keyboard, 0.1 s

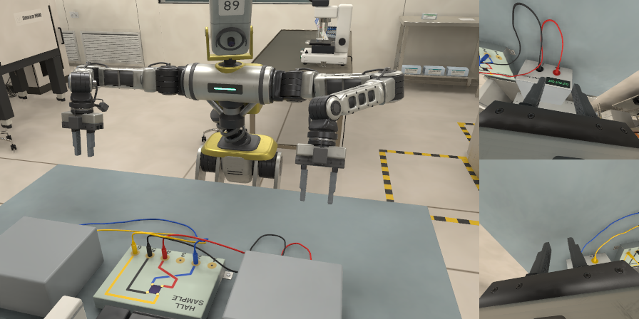R -485 522 1064, -6 97 -25, 97 0 -24, 33. L 170 501 762, -12 87 -48, 97 -1 -25, 52. Base. Camera 684, -1 46 89, 100 2 0

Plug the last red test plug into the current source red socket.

esc
